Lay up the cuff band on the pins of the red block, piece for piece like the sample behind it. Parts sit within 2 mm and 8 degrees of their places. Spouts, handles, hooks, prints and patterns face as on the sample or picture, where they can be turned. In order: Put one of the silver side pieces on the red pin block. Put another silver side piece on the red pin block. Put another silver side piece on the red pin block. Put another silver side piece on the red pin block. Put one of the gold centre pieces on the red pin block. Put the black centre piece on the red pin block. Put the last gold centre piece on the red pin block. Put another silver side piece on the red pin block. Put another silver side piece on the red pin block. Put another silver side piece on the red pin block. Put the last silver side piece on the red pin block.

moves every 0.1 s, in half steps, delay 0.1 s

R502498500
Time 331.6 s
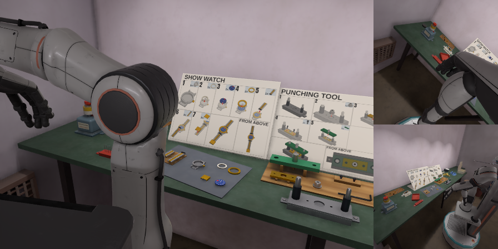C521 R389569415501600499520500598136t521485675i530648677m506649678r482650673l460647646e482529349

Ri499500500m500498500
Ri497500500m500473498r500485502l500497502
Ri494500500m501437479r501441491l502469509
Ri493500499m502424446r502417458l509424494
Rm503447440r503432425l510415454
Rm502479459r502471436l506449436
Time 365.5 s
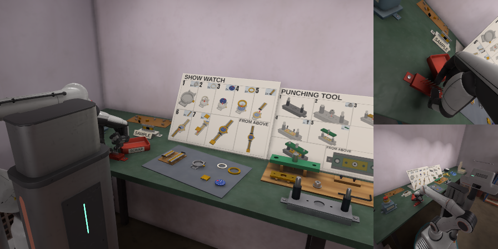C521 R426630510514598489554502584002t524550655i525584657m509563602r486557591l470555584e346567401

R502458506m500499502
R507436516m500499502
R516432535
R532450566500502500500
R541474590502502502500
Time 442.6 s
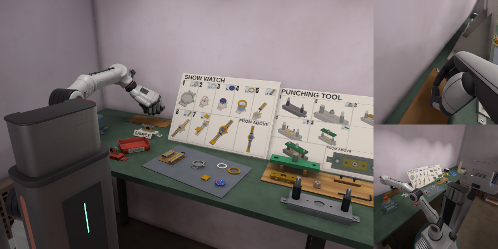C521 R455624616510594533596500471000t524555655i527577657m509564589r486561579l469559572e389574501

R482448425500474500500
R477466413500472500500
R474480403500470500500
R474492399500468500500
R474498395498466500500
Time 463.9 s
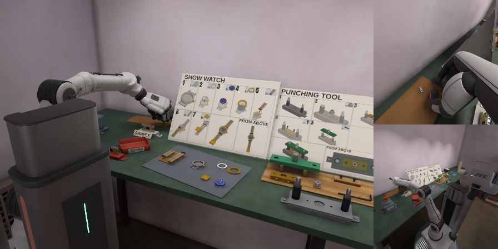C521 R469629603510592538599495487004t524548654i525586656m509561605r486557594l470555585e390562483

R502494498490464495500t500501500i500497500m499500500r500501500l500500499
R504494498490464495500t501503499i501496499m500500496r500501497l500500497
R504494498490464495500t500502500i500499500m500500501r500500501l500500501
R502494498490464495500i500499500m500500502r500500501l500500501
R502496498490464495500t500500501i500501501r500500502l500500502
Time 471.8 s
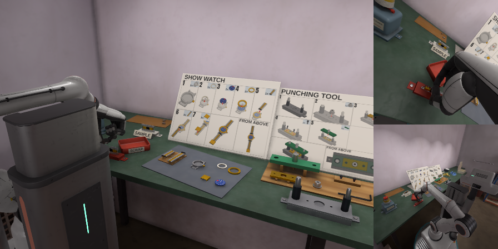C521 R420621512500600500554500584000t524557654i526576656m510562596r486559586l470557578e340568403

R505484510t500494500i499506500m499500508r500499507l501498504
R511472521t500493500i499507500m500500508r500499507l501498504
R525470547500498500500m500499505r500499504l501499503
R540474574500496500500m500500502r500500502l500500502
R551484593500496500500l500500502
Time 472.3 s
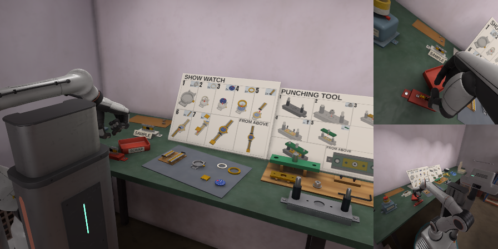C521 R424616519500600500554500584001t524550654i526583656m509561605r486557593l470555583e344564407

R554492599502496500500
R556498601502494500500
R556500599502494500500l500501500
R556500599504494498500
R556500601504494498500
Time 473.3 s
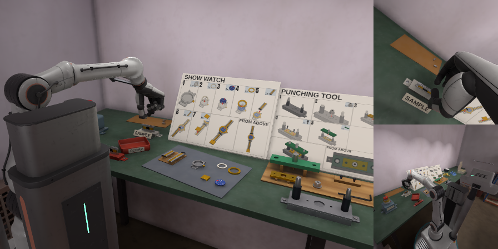C521 R454614572500600498543502590002t524550654i526583656m509562605r486558594l470556584e382552455

R556512595504496498500
R551526589504496498500
R545540582504496498500
R534552564
R523554543504498498500
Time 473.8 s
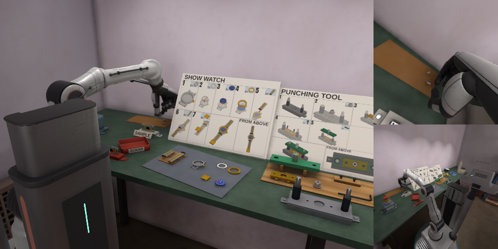C521 R467620594499600498539502592002t524550654i526583656m509562605r486558594l470556584e399563479

R513542523m499500500
R507532512
R502516504i501500500
hold
R498496498
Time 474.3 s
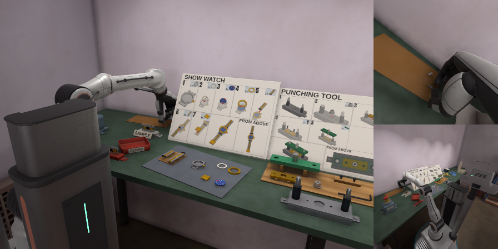C521 R471631601500600499539501592002t524550654i526583656m508562605r486558594l470556584e403567485

hold
hold
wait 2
R496498498
Ri499500500m501500500
hold
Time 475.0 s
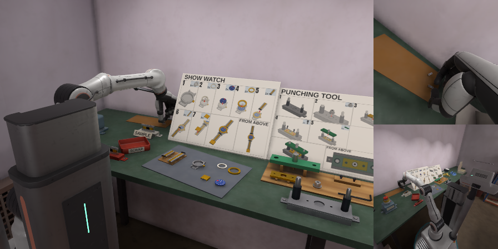C521 R471631601500600500539500592002t524550654i527583656m508562605r486558594l470556584e403566484

hold
R494504502
R490508507t500503500i500498500
R492512506500498500500t500502500r500500499
R496512504t500504499i500496499m500500497r500500496l501500498
R498508500t500499500i500499500m500500501r500499500l501500500
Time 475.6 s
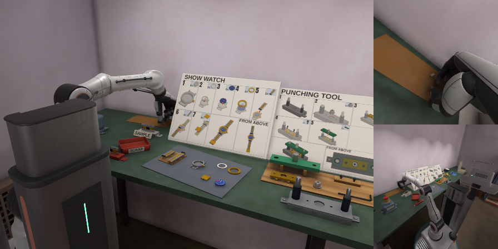C521 R470632602500600500538500592000t524551654i526583657m509562605r486558594l470556584e403567485

R498502498t500501499i500498499m500501500r499500500
R498498498502500500500t500500501i500500501m500500502r500500502
Rt500501500i500499499m499500500
Rt501503499i501496498m500500497r500500497l500500498
Rt500501500i500499500m500500501r499500500l500500501
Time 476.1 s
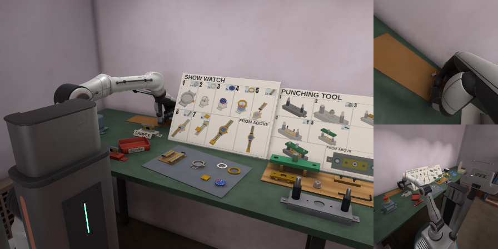C521 R469634602500600500538500593000t524553654i526581656m509561605r486557594l470556584e403566484

Rt500502500i500498500m500500499r500500499l500500499
Rt500503501i500498501m500500502r500500502l500500501
Ri500496501
Rt500503501i500496501
Rt500500499i500499499
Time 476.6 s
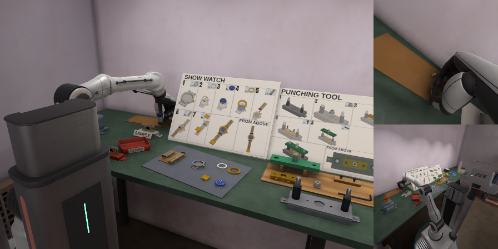C521 R469634602500600500538500593000t525556655i526578657m509561604r486557593l470556584e403566484

Rt500503498i501497497m500501498r500500497l501500498
Rt501505497i501495496m500500495r500500496l501501496
Rr500500496
Rt501506497m500500495r500500496l501501496
Rm500500496r500500496l501501497
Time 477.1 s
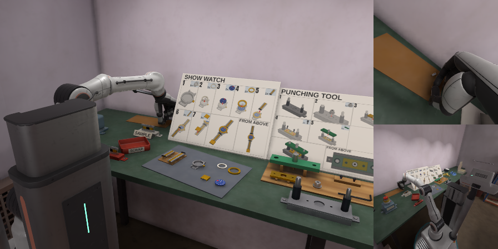C521 R469634602500600500538500593000t524556655i526577657m509561600r486557590l470557581e403566484

Rm500500496r500501496l501501497
Ri501494497m500500496r500501496l500501497
R500496498m500500496r500501496l500501497
R498482498m500500496r499501496l500501497
R498462496m500501496r499501497l500501497
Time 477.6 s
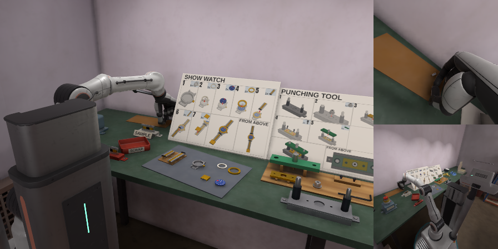C521 R469634602500600500538500593000t524556655i526577657m509562594r486558584l470558576e403566484

R491438488
R484422473500502500500m500502498r500502498
R471424448
R460444426500504500500
R451468411498506500500
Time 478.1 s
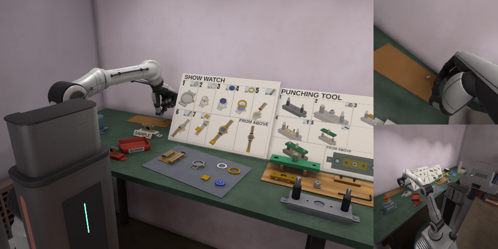C521 R466619597500600501539499592000t524556655i526577657m510564589r486560580l469559573e399562479

R449484407498506500500
R446496405498504502500
R447498407498506502500
R446500403496506502500
R446500403496506500500
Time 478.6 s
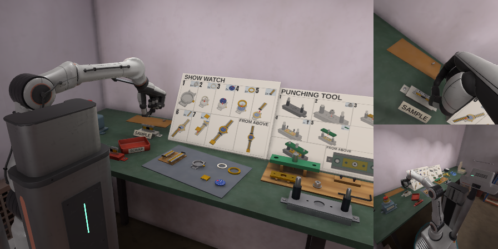C521 R453614572500600502544498590000t524556655i526577657m510564589r486560580l469559573e382552455

R448500405496508500500
R446500403496508502500
R448500405496506502500
R446500405496506502500
R446502405496506500500
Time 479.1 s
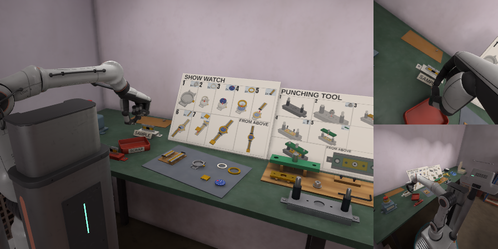C521 R439614546500600501550499587000t524556655i526577657m510564589r486560580l469559573e365552431

R448504405496506500500
R449508407
R453514413496504502500
R462520428
R469524444
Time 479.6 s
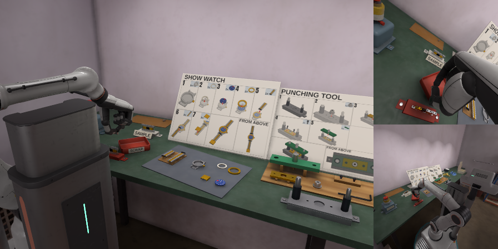C521 R425616521501600502554498584000t524556655i526577657m510564589r486560580l469559573e347563409

R478526461
R487524477
hold
R500504498
hold
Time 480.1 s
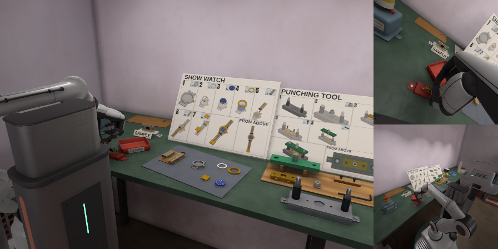C521 R420621512500600501555499584000t524556655i526577657m510564589r486560580l469559573e340569403

hold
hold
hold
R500500502
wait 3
R500500502
R500502504500496500500
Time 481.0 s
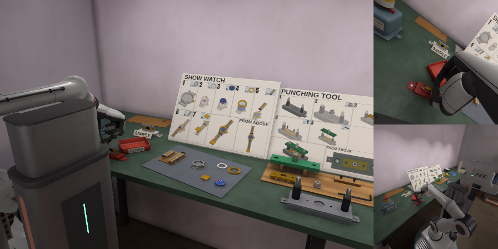C521 R420621512500600500554500584000t524556655i526577657m510564589r486560580l469559573e340568403

R502506504500494500500
R504508504
R502508502
R500510500
R500512500
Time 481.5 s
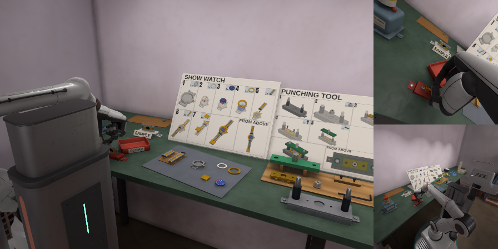C521 R421623513500600500552500585000t524556655i526577657m510564589r486560580l469559573e340568405

R500512502
R498510502i501495497r499501499
R498508500t500503499i500498499r500501500
R500502500t501500500i500501500r500499500
Rt500499500r500499500
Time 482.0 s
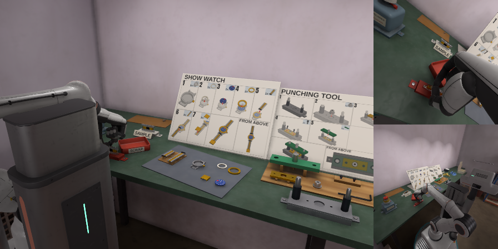C521 R421626512500600500552500585000t524556655i526577657m510564589r486561580l469559573e340568404

Rt500498500i500502500
Rt500496500i500504500m500499502r500500502l500499502
Rt500496500i499505500m500499508r500497504l500499504
Rt500497500m500497510r500498508l500498504
Rt500499500i499500500m499498510r500499506l502496505
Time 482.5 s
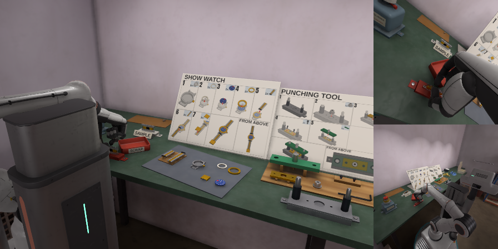C521 R421626512500600500552500585000t525551655i526583657m510563595r486558583l469558575e340568404

R500488500t500495500i500504500m499500507r500500504l501497505
R500470502t500495500m499502505r500500503l501500503
R503456522502502500500m500501503r500500503l500500503
R511452553502502502500m500500502r500500503
R519460583502504504500r500500503l500500503
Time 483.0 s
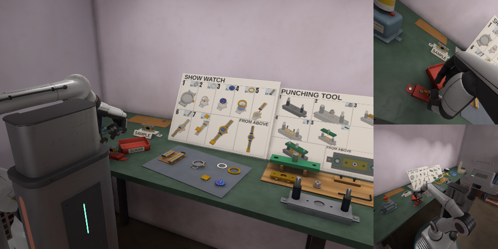C521 R421619516500600501553499585007t524546655i525587657m509562604r486557591l470555582e341567405

R526478601504508506500r500500503
R530492606508512506500
R536498610510514507500l501500501
R538500606513516509500
R542500606515518509500
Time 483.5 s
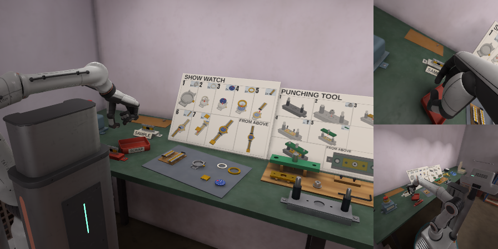C521 R429614543494600505561500579007t524546655i525587657m509562605r486557594l470555584e360555421

R546500604517520509500
R548500601517522509500
R552500599517522511500
R554500597517520511500
R558500595517520509500
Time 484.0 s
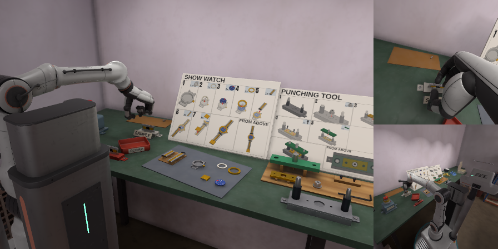C521 R442614571485597518574499567007t524546655i525587657m509562605r486557594l470555585e374551443

R562500595517522509500
R563502592515520509500
R565508590514518507500
R563520582512516505500
R562534575510514505500
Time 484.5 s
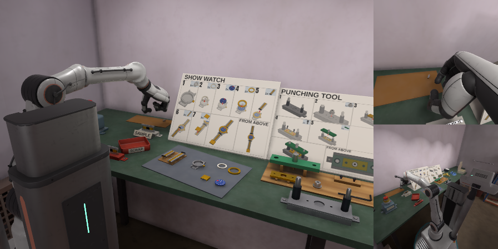C521 R458616597481593531585500553007t524546655i525587657m509562605r486557594l470555585e388555466

R554548561510510503500
R539554544508508502500
R523548525
R513536513
R506522506
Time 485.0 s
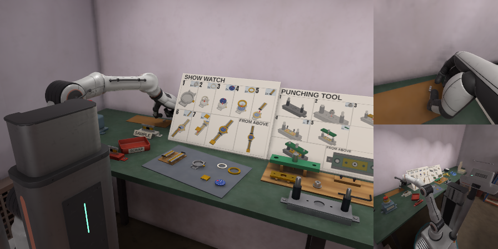C521 R469628610480591536588501547007t524546655i525587657m509562605r486557594l470555585e398563480

hold
hold
hold
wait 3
R498498496
hold
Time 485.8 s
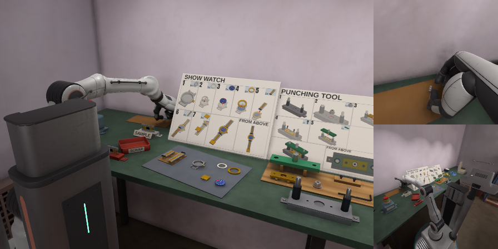C521 R470630610480591537588500547007t524546655i525587657m509562605r486557594l470555585e399563481

hold
hold
R496500506
R493504512
R491510515
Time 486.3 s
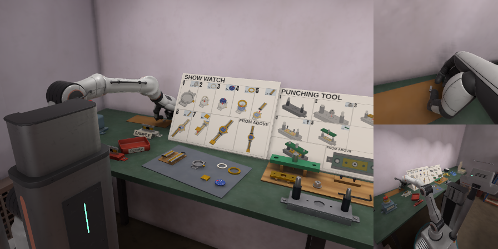C521 R469631611480591537588500547007t524546655i525587657m509562605r486557594l470555585e399563481

R493512514
R497510510
R498508504
R498504498
R498502498
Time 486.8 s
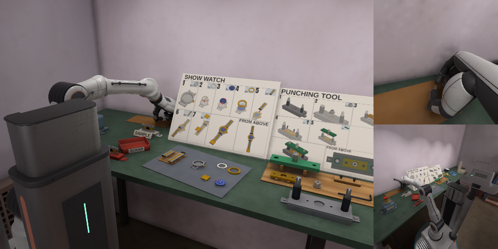C521 R469633614480591537588500547007t524546655i525587657m509562605r486557594l470555585e399565483

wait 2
Rt500505500i500495500
hold
Ri500495500
Rt500503500i501494500
Rt500499500i500498499
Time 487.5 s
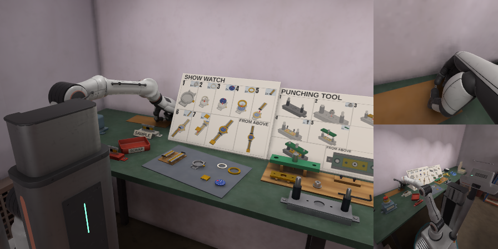C521 R468634614480591537588500547001t525550655i525583657m509562605r486557594l470555585e399565483

Rt500501498i500497497m500500498r500500498l500500498
Rt501504497i501495496m500500495r500500496l501500496
Rt501506497r500500496
Rt501507497i501495498m500500495r500500496l501501496
Rm500500496r500500496l501501496
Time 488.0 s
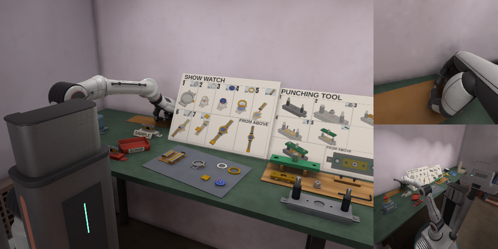C521 R468634614480591537588500547002t525549655i526582656m509562601r486557591l470555581e399565483

Rm500500496r500500496
Rm500500496r500501496l500501497
Rm500500496r499501496l500501497
R498494498m500500496r499501496l500501497
R496488496m500501496r499501496l500501497
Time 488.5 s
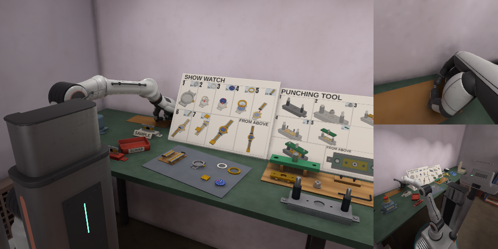C521 R468634614480591537588500547001t525549654i526582657m509562594r486557584l470557576e399565483

R492482494500508500500
R485482491500520502500m500502498r500502498l500501499
R479486489500530502500
R477492487500534500500
R477494487500536498500r499502499
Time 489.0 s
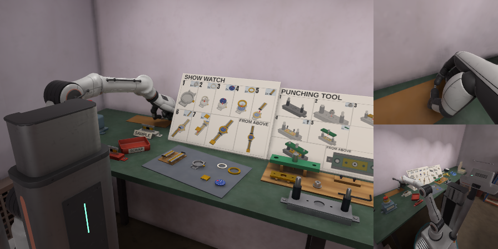C521 R466631612484590540594501535002t525549654i526582657m509564589r486559580l469559573e396562481

R477500485498538500500
R477504487498538500500
R479508487498538500500
R483510491500530500500
R488514493500520500500
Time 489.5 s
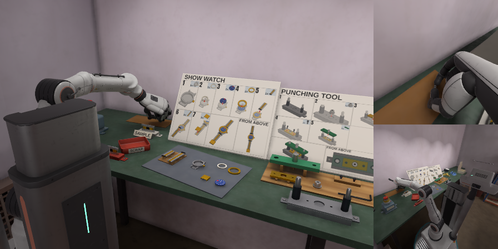C521 R462631609499590543600500501002t525549654i526582657m509564589r485561580l469559573e390561481

R492514494498512500500
R496510498
R498504498
R500502498
Rt500503499i500497499
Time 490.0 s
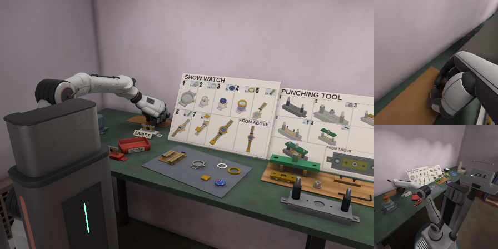C521 R460634608504591542600500491002t525549654i526582657m509564589r485561580l469559573e389562483

Rt500501500i500499500
Rt500499500i500501500
Rt500498500i500502500
Rt500497500i500503500
Rt500496500i499505500m500498506r500498505l501498505
